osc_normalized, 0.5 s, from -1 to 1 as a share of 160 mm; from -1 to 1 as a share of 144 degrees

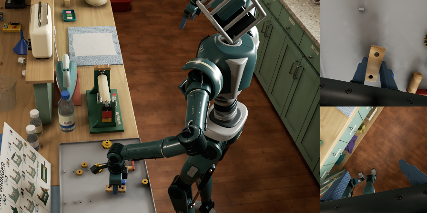R 356 -288 1193, 26 1 -96, 0 -100 -1, 110. L 180 603 895, 1 0 -100, 53 -85 1, 27. Base. Camera -415 1521 2286, 33 -68 -65, -86 -50 9

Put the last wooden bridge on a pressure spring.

[0.000, 0.000, 0.000, 0.000, 0.000, 0.000, -1.00, 0.359, -0.410, 0.416, -0.001, 0.002, 0.015, 0.66, 0.000, 0.000, 0.000]
